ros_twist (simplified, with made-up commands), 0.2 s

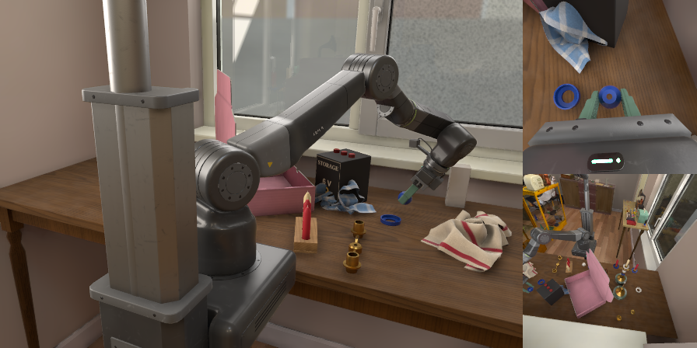R 674 -294 906, 8 53 -85, 99 -14 0, 39. Base. Camera -625 -395 1373, 87 39 -31, 41 -91 2

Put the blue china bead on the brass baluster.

twist: {linear: {x: -0.043, y: 0.126, z: 0.169}, angular: {x: 0.00, y: 0.00, z: 0.02}}
gripper: {position: 0.029}
cmd_vel: {linear: {x: 0.000, y: 0.000}, angular: {z: 0.00}}
